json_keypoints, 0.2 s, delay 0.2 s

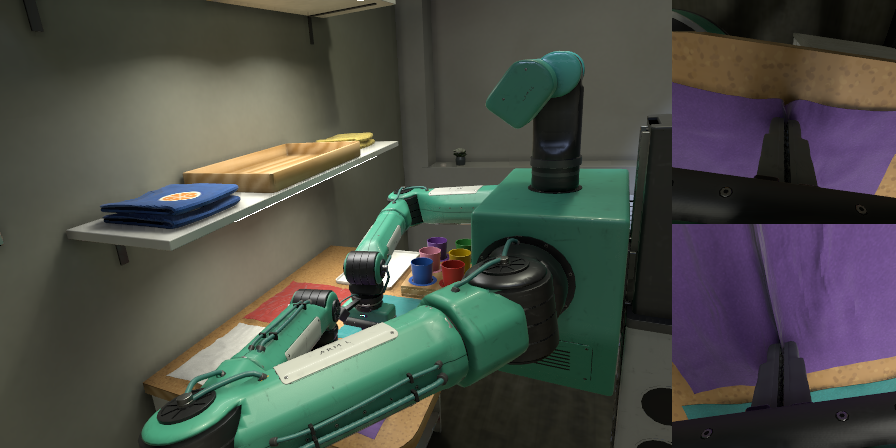R 408 33 16, -1 0 -100, 100 2 -1, 2. L 405 228 16, 0 0 -100, 100 2 0, 2. Base. Camera -31 801 601, 52 -80 -30, -85 -52 -10
{"right": {"points": [408.8, 33.5, 135.6, 397.3, 33.2, 15.6, 419.2, 33.6, 15.5]}, "left": {"points": [405.8, 228.5, 136.5, 416.2, 228.5, 16.4, 394.3, 228.1, 16.5]}, "base": [0.0, 0.0, 0.000]}

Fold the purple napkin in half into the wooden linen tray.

{"right": {"points": [408.8, 33.2, 164.1, 398.4, 32.7, 44.1, 418.4, 33.1, 44.1]}, "left": {"points": [406.0, 228.1, 165.3, 415.5, 228.2, 45.2, 395.5, 227.9, 45.3]}, "base": [0.0, -0.2, 0.000]}
